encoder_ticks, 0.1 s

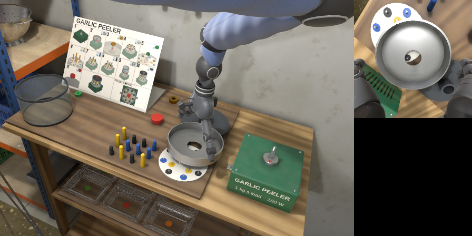R joints 87 36 -122 97 -59 -4 85, 713 -244 76, -5 0 -100, 42 91 -3, 152, tips 0 -119 157, 15 117 161, -15 118 160. Torso joints 911. Camera 114 -702 752, 57 53 -63, 72 -69 7
3038,2461,663,3150,1380,2002,3010,152,0,-119,157,15,117,161,-15,118,160,911

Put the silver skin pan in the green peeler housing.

3023,2466,665,3144,1399,1992,2998,152,0,-119,157,15,118,160,-15,119,160,911
